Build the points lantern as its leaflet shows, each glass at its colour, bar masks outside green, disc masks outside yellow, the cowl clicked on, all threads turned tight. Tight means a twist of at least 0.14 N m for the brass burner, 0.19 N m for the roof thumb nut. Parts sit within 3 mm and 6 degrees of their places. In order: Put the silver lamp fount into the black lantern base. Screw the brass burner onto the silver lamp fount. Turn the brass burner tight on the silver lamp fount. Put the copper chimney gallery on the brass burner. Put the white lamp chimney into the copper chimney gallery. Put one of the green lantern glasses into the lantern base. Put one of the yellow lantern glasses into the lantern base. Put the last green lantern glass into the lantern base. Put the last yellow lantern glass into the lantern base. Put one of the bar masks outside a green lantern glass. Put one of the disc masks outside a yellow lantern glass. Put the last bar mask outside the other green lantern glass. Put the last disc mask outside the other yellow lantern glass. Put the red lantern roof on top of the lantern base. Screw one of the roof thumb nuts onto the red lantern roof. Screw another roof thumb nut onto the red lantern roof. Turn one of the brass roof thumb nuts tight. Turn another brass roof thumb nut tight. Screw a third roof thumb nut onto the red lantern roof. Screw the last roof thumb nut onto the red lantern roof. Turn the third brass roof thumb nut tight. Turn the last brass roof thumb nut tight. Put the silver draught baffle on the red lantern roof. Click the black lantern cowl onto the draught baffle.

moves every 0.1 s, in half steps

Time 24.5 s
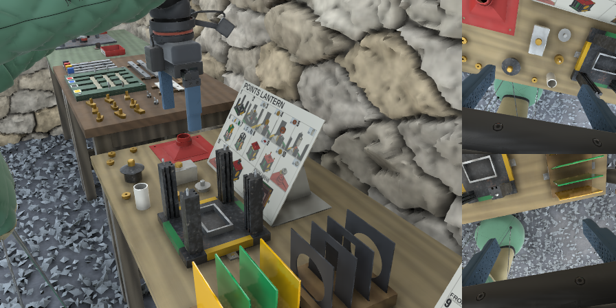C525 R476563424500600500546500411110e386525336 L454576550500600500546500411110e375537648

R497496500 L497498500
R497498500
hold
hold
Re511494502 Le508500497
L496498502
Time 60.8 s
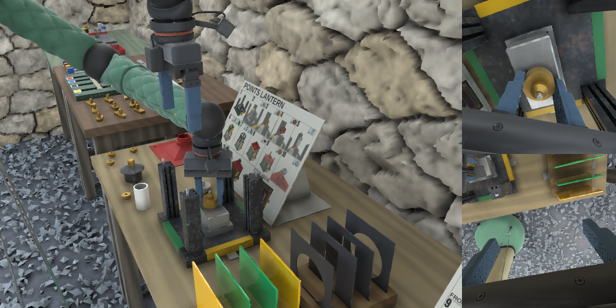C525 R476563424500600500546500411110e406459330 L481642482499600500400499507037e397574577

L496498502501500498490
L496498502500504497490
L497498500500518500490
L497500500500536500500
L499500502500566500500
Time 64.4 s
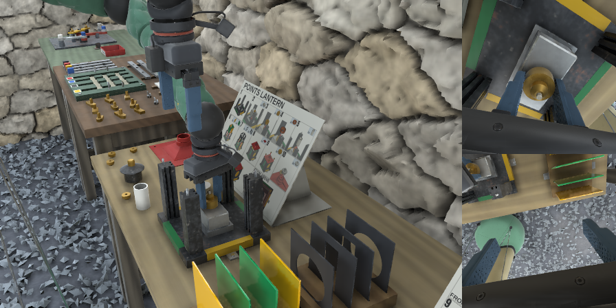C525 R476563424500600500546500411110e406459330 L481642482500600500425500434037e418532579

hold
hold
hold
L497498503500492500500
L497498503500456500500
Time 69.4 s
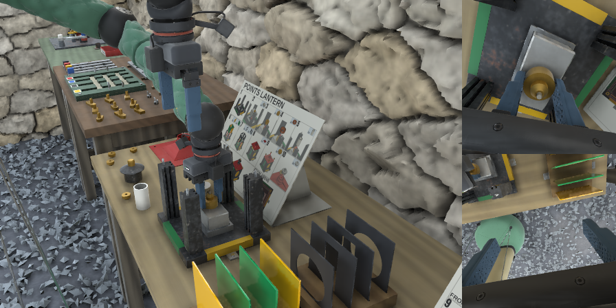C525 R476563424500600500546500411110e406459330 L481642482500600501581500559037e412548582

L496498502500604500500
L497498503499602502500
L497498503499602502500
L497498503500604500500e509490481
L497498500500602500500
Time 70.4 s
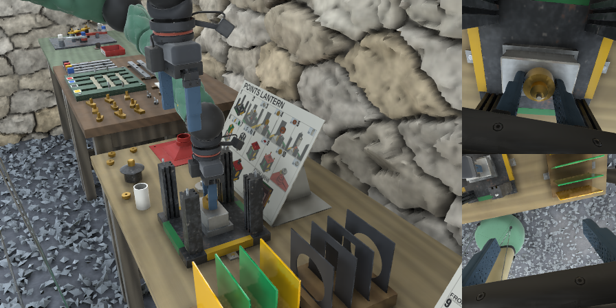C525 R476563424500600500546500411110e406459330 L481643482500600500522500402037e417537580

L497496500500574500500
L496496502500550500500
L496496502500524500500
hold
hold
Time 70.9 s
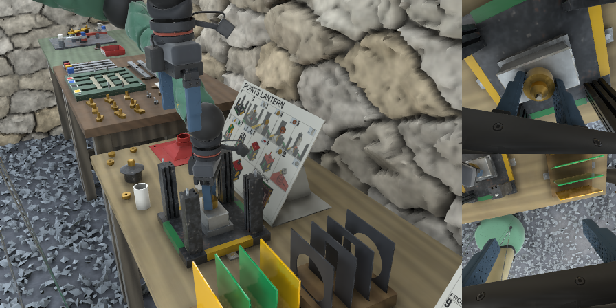C525 R476563424500600500546500411110e406459330 L481643482500600500485500401037e418535580

L497496500500504500513
hold
hold
hold
L497494503
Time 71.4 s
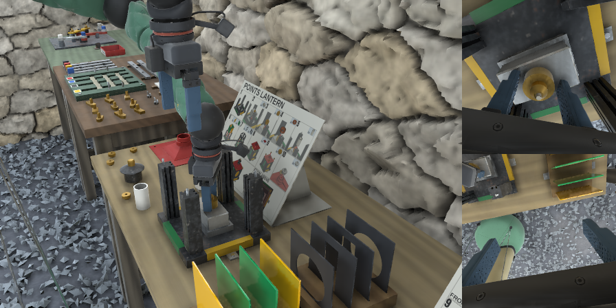C525 R476563424500600500546500411110e406459330 L481643482500600500483500401050e418535580

L497476503
L498452506
L499422513500498500500
L502400525498496499518
L503394540500496500500
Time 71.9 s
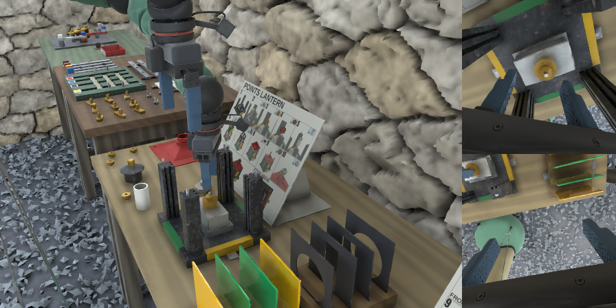C525 R476563424500600500546500411110e406459330 L482625486500600500485500401067e419525586

L504400554500494500500
L509420572500492500500
L513438591500488500500
L513456604500488500500
L513466610500488500500
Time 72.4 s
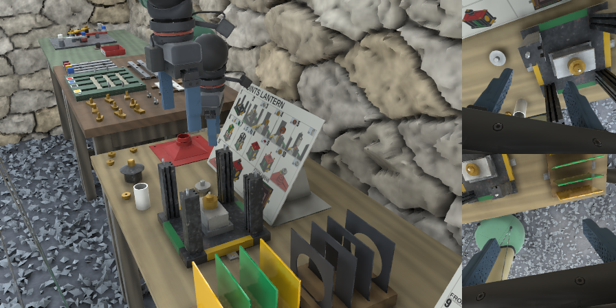C525 R476563424500600500546500411110e406459330 L485609506501600500493500400068e416513605

L514474611500486500500
L514474611500486500500
L513474613502486501500
L511476608502488501500
L515476614500488500500
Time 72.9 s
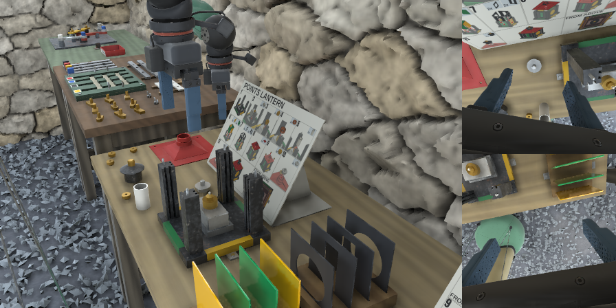C525 R476563424500600500546500411110e406458330 L490602538500600500506500400068e407507624

L515474614500488500500
L513474610500486500500
L514476608500486500500
L513476610500488500500
L513474610500488500500
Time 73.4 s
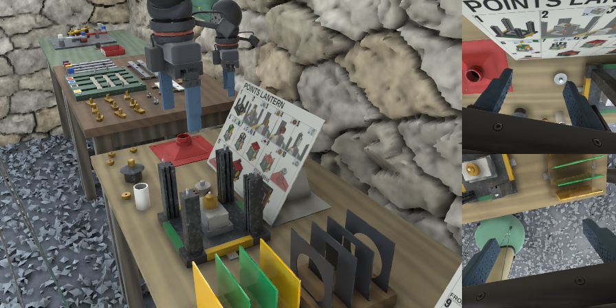C525 R476563425500600500546500411110e406458330 L494596568500600499518500402068e397504640

L514474608500486500500
L514476608501486498500
L513478613501488498500
L515484614500488500500
L513504607500486500500
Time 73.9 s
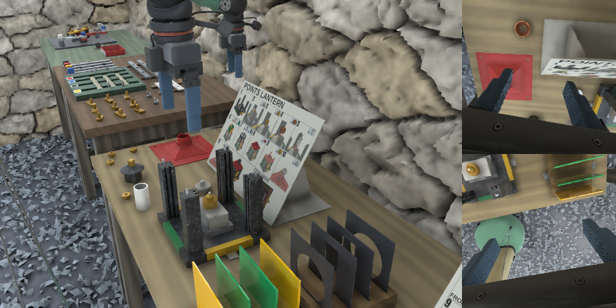C525 R476563424500600500546500411110e406458330 L499592594500600499528499404068e388501650

L511528597500488500500
L508564573500492500500
L503592540501496498500
L499608513e523564464
L497612503e526566459
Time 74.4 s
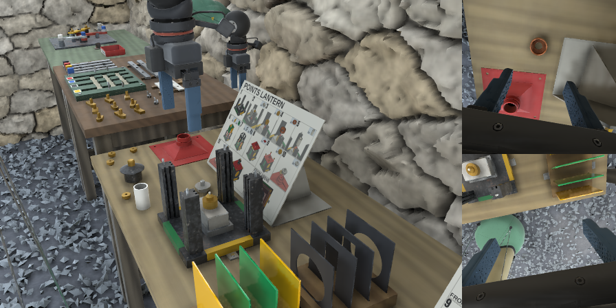C525 R476563425500600500546500411110e406458330 L501613610500600500535500406068e387512649

L497610500
L496610502
L496612502
L496604502
L496578499
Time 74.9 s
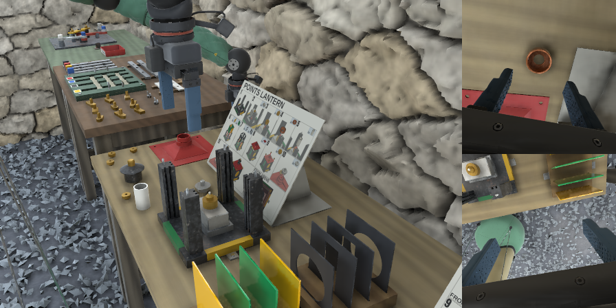C525 R476563425500600500546500411110e406458330 L501642610500600500535500406068e390529641

L497552500
L497524500
L497506500
hold
hold
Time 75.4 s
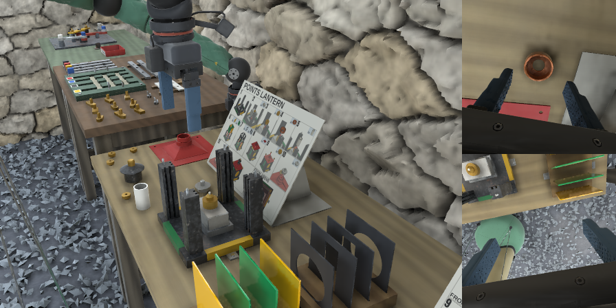C525 R476563424500600500546500411110e406458330 L501648610500600500535500406068e390533638

L497512500
L497530500
L497542500
L499542502
L498538499
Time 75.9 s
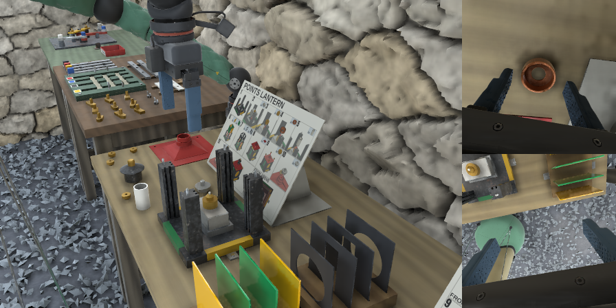C525 R476563424500600500546500411110e406458330 L501657610500600500535500406068e391539633

L497532500
L499518502
L496508499500500500500
L497500500
hold
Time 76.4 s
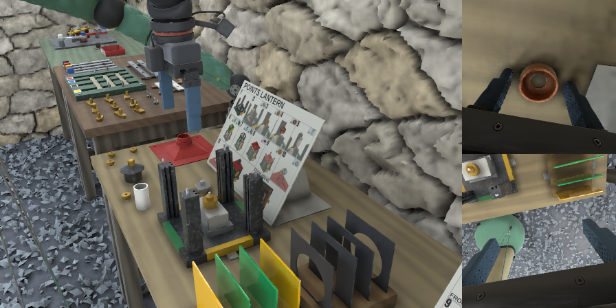C525 R476563424500600500546500411110e406458330 L501662610500600500535500406068e392542630

hold
L497496500500500500460
L497496500500500500460
L497496500500500500460
L496496502500500500460
L496496502500500500490
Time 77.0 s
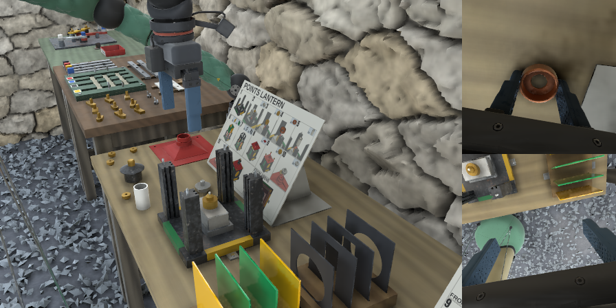C525 R476563424500600500546500411110e406458330 L501662610500600500535500406046e392542630

L497496500500500500490
L497492500500500500490
L497476500
L497452500
L497422500
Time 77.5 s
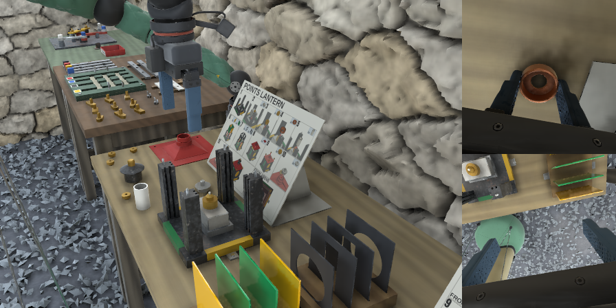C525 R476563424500600500546500411110e406458330 L501657610500600500535500406045e392539633

L496398502
L497382503
L497382500
L498382499e504438520
L497384500500500500500
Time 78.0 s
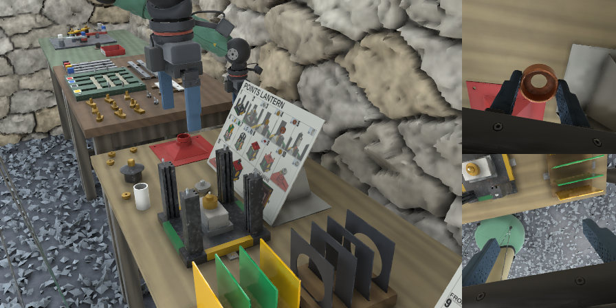C525 R475563424500600500546500411110e406458330 L501629610500600500535500406045e389522644

L498382496
L495384493
L495386482
L492392469
L489410445
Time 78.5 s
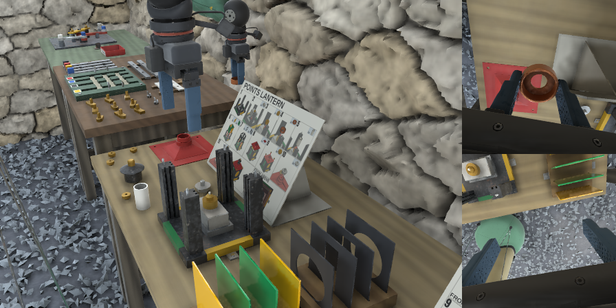C525 R476563425500600500546500411110e406458330 L501599606500600500535500406045e387505651

L485430423
L482460402e533484468
L483484395e537496461
L481506391e540512455
L480514389e545518449
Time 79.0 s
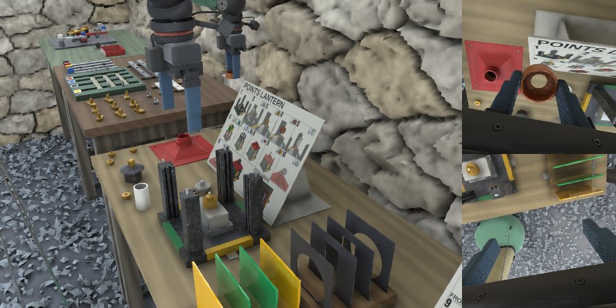C525 R476563424500600500546500411110e406458330 L497590584500600500535500406045e392500646

L479520391
L479520394
L479520394
L480520392
L481520391
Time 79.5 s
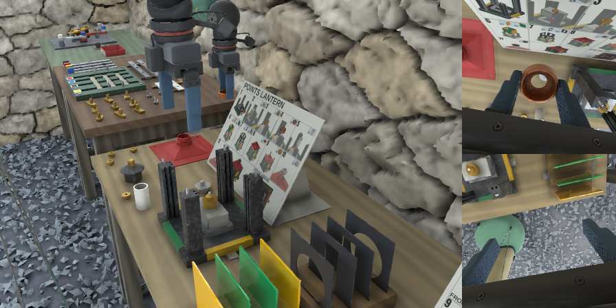C525 R476563425500600500546500411110e406459330 L492597551500600500535500406045e402504634

L482520394
L480522389
L482520394
L480520392
L480520395
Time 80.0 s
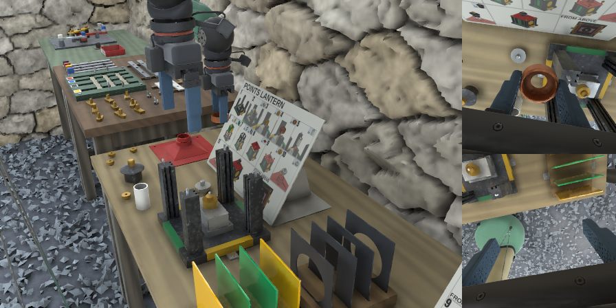C525 R476563424500600500546500411110e406459330 L487603522500600500535500406045e411510617

L480524395
L480530395
L480544398
L484556409
L485568417
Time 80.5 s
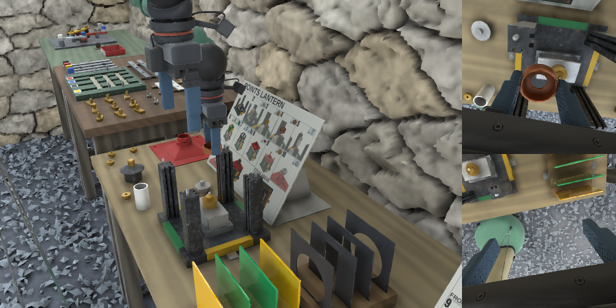C525 R476563424500600500546500411110e406459330 L483614495500600500535500406045e418519597

L487570430
L488558450
L491538468
L493516483
hold
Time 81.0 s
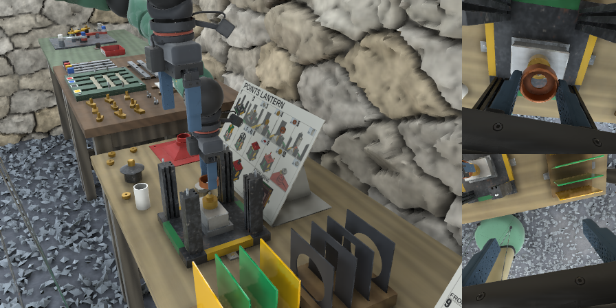C525 R476563424500600500546500411110e406459330 L481628482500600500535500406045e419528584

hold
hold
L496512502
L496524502
L496526502
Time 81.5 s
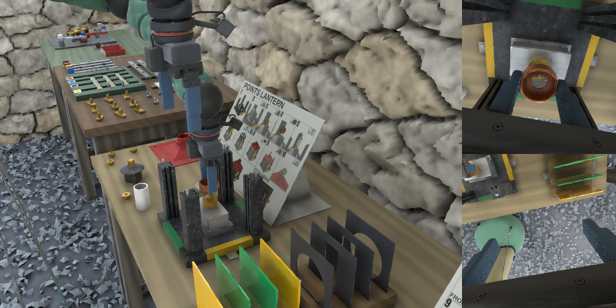C525 R475563424500600500546500411110e406459330 L481631483500600500535500406045e419529584

L497520500
L497518500
L497516500
L497516500
L497514500
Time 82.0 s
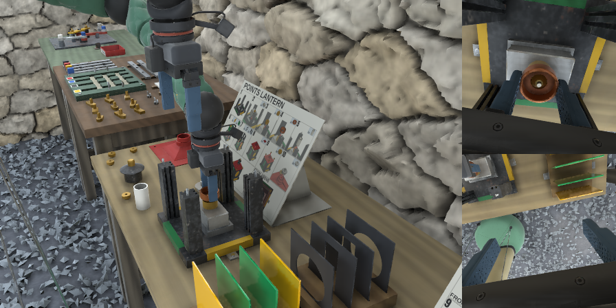C525 R476563424500600500546500411110e406459330 L481637483500600500535500406045e418533582

hold
L496500502
hold
hold
L499498502500500500515
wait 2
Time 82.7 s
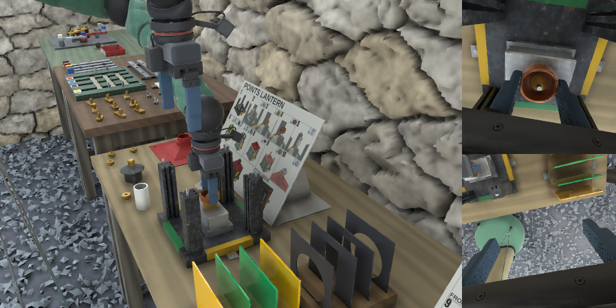C525 R475563424500600500546500411110e406459330 L481638483500600500535500406052e418534582

hold
L496492502
L494476500
L492454503500498500500
L481426510500494500500
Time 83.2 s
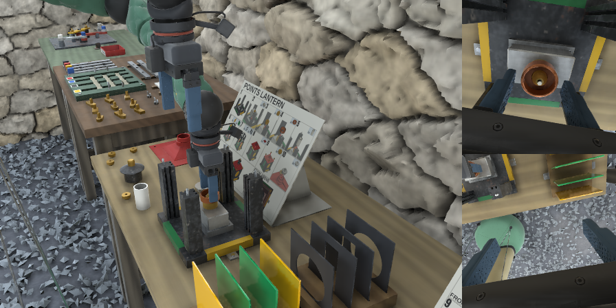C525 R476563424500600500546500411110e406459330 L480634483500600500535500406060e418531583

L467408519500490500500
L448410532500486500500
L432420541500480500500
L421432548500476500500
L414442552500474500500
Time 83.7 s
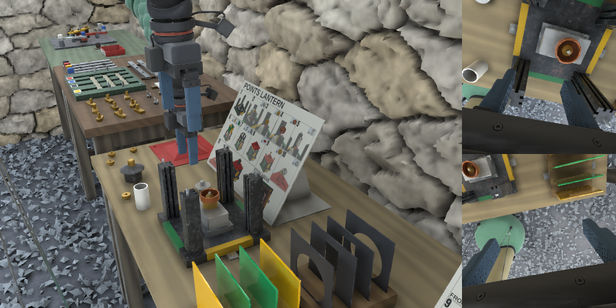C525 R475563425500600500546500411110e406459330 L466613491501600500549500413060e416518602

L410460554500474503500
L406476556500472503500
L410512551500474500500
L419546546500478500500
L435574538500482503500
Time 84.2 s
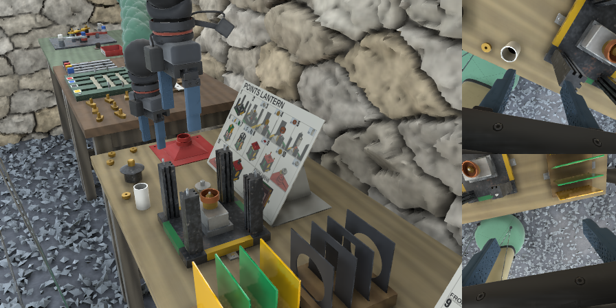C525 R475563424500600500546500411110e406459330 L444612505501600500567499426060e408518620

L444590533500484503500e476554516
L452596527500486500500
L455592527500488500500
L463572521500490500500
L475542513500492500500
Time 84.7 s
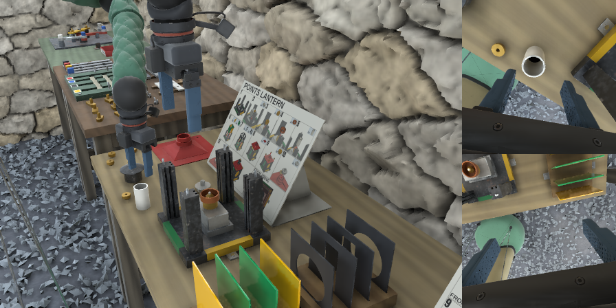C525 R476563424500600500546500411110e406459330 L433635512500600500576500435060e401531625

L485522508
hold
hold
hold
hold
R496516502500500500460 L497512500
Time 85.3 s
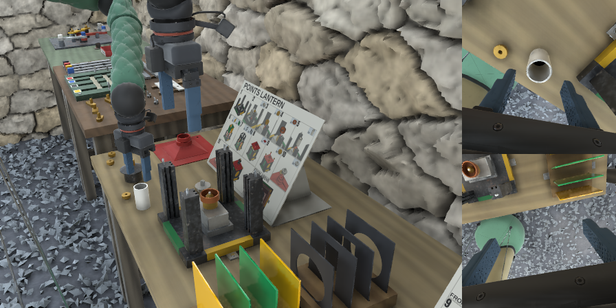C525 R476563424500600500546500411110e406459330 L431638513500600500577500436060e400534625

R496542502500500500460 L497530500
R497574500500498500460 L497542500
R501590496498494499460 L499542502
R508588488498484499463 L497540500
R514574481501474498500 L497534500
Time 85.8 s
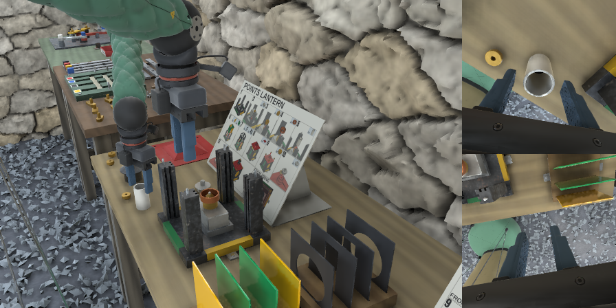C525 R477583423500600500551500414024e412471330 L431649513499600500577500436060e399540623

R518546476501466498500 L497520500
R518528473500462500500 L496508502501500498475
R520516475498462499500
R522514474498462499500
R522514474500462500500 L500498500
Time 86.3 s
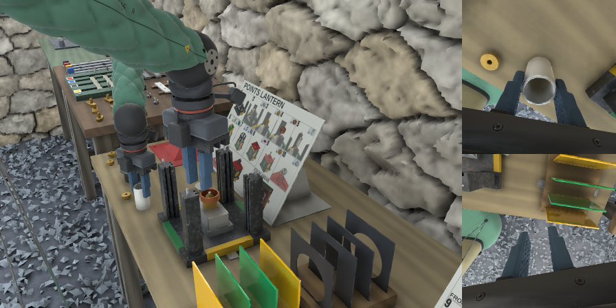C525 R483592416500600500577500436024e413475330 L431652513500600500577500436039e398542622

R524514473500462500500 L500498500500500500495
R522512472501462498500
R522510472501460498500
R521510473498460499500
R522512474498462499500 L497496500
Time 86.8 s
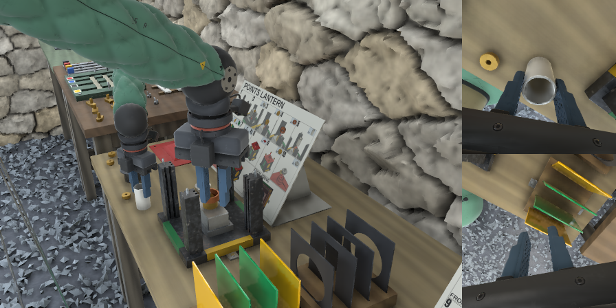C525 R489596410500600501593500464024e413476330 L431652513500600501577500436039e398542622

R524512473500462500500 L497480500
R522510472500462500500 L501458498
R521510473498462499500 L511430494
R521512473500460497500 L519408487
R521512473501460498500 L529400483
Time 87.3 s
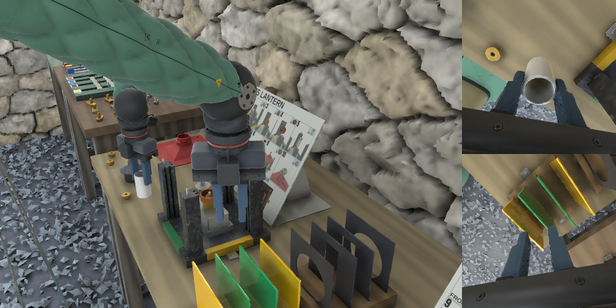C525 R496600402500600500600500502024e414478330 L434639512500600500577500436039e401534623

R521512473500462500500 L534400476
R524512473500462500500 L537400476
R524512473500462500500 L538400475
R520508475498464499500 L538402475
R516506479498470499500 L541404475e528446474
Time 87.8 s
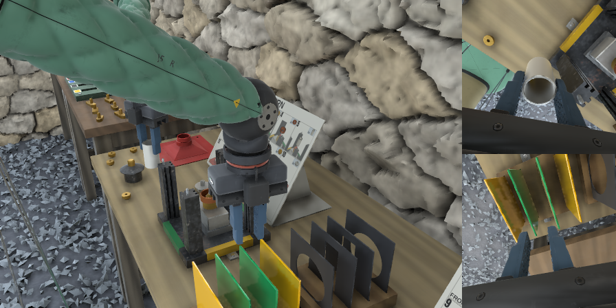C525 R503604394500600501593500536024e415482331 L444613505500600501577500436039e407520620

R508502488498482499500 L550412470
L563432462
R497496500500498500500 L576464452
L582500449
L579532449
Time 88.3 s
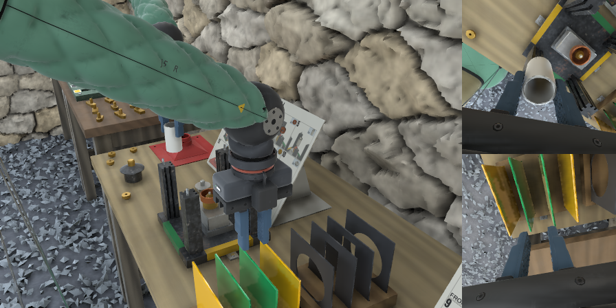C525 R504605392499600500590500544024e415483331 L462600494499600501577501436039e415513607

L571552456
L563564462
L556566467
L541554475
L527536484
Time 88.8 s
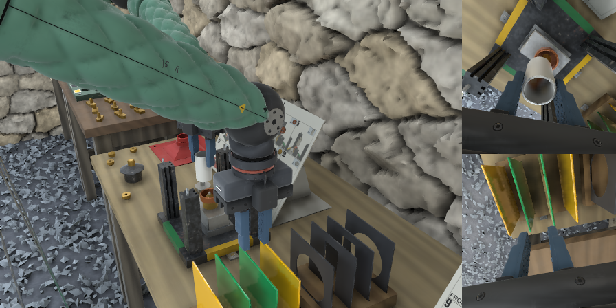C525 R505605393499600500590500544024e415483331 L478615484499600501577501436039e419523589

L511516494
L501504498
hold
hold
hold
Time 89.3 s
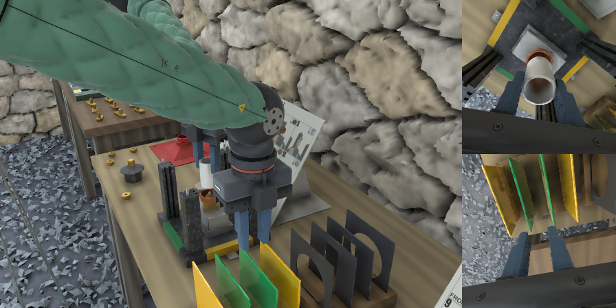C525 R504605393499600500590500544024e415483331 L481618482500600500577500436039e419524587

L497498500
R494494500
hold
hold
hold
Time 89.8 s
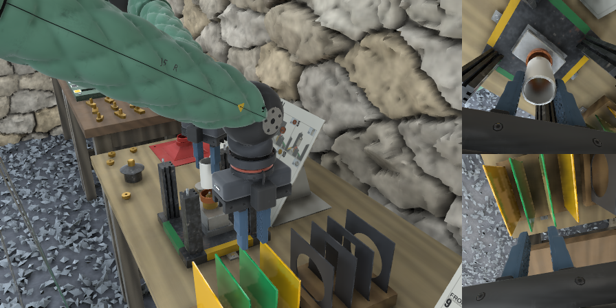C525 R504605393499600500590500544024e415482330 L481618482500600500577500436039e419525587

L497508500
L497520500
L497524500
L497520500498500499500
L496516502
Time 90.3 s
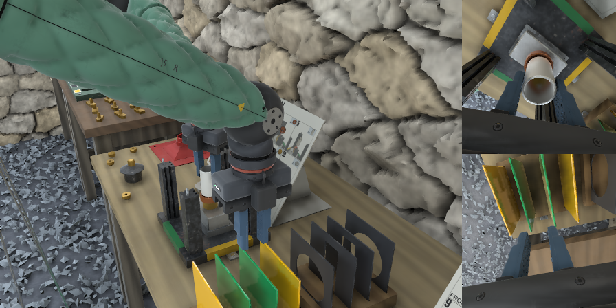C525 R504605393499600500590500544024e415482331 L481624482500600500577500436039e418527586

L497514503
L497514503
L497512500
L497506500
hold
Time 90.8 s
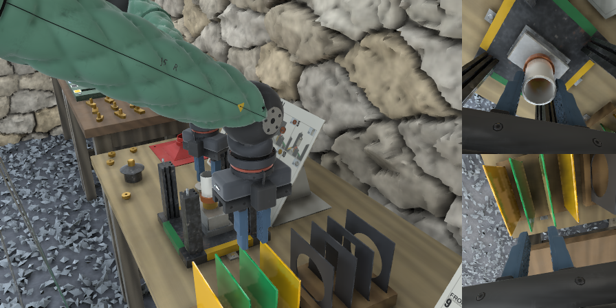C525 R504605393499600500590500544024e415482331 L481627482500600500577500436039e418530585

hold
R498510511
R500530524
R501556538
R506572545
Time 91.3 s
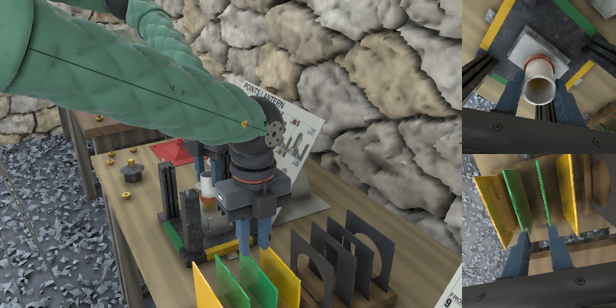C525 R505614398499600500590500544024e416492331 L481627482500600500577500436039e418530585

R504576541
R502564525 L497498500500500500513
R497548513
R496534505
R496520502
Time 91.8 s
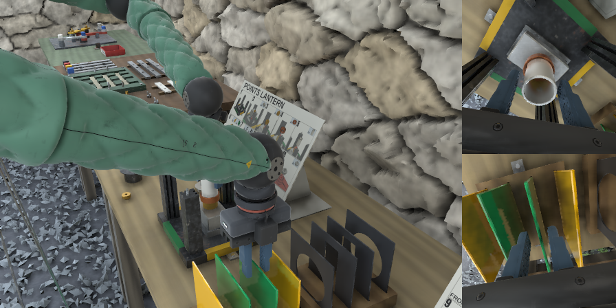C525 R506629403499600500590501544024e418511334 L481628482500600500577500436052e418530585

R498506499 L496496502
R498500499
hold
R497496500
R497494500501500498476
